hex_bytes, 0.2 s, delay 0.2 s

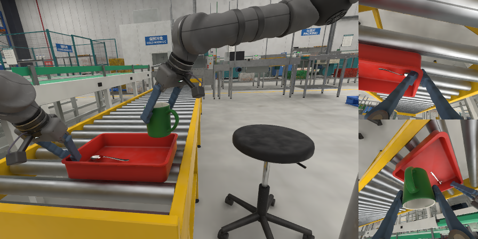R -76 139 525, -45 82 35, -62 0 -79, 80. L -339 256 472, 7 87 49, -99 0 13, 3. Camera 304, -2 30 95, 100 5 0

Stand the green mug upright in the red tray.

80C85585B7F97F17F96EC800800800800800800FFF
